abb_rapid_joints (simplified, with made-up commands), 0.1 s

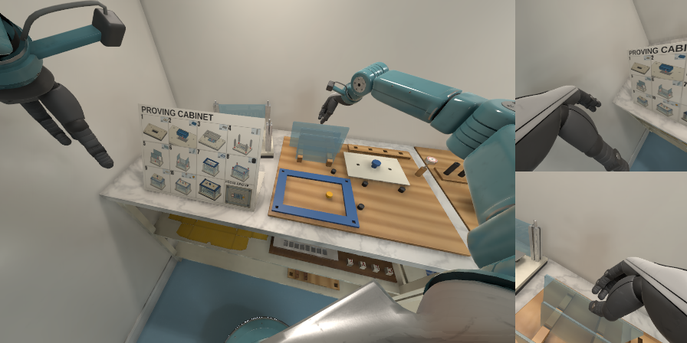R joints 96 63 -87 68 74 -53 51, 642 -503 167, 17 24 -96, 82 -57 0, 11, tips 15 34 124, 24 60 125, 7 60 126. L joints 150 27 -111 112 99 -93 110, 458 140 343, 0 0 -100, -82 -57 0, 96, tips 15 12 123, 21 -106 124, 4 -106 125. Torso joints 273. Base. Head -22 46. Camera 157 -30 509, 65 -26 -72, -37 -93 0
T_ROB_R: MoveAbsJ [96.5,63.5,-86.7,68.5,73.6,-53.0,50.5], v10, fine, tool0;
T_ROB_R: g_MoveTo 11.4;
T_ROB_R: Set_thumb [15.1,33.6,124.0];
T_ROB_R: Set_index [23.8,59.8,125.1];
T_ROB_R: Set_middle [6.7,60.2,125.7];
T_ROB_L: MoveAbsJ [150.1,26.5,-111.2,111.7,98.8,-92.6,109.7], v10, fine, tool0;
T_ROB_L: g_MoveTo 96.0;
T_ROB_L: Set_thumb [15.2,12.3,123.0];
T_ROB_L: Set_index [21.1,-105.6,124.2];
T_ROB_L: Set_middle [4.1,-106.2,125.3];
Set_torso [273.1];
Set_base [0.0,0.0,0.0];
Set_head [-21.8,45.7];

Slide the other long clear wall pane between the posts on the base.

T_ROB_R: MoveAbsJ [94.0,63.1,-86.8,67.8,73.1,-50.4,51.0], v100, fine, tool0;
T_ROB_R: g_MoveTo 8.8;
T_ROB_R: Set_thumb [15.1,34.6,124.0];
T_ROB_R: Set_index [23.8,57.8,125.1];
T_ROB_R: Set_middle [6.7,56.2,124.7];
T_ROB_L: Set_thumb [15.1,12.0,123.1];
T_ROB_L: Set_index [21.0,-105.5,124.3];
Set_base [0.3,0.1,0.0];
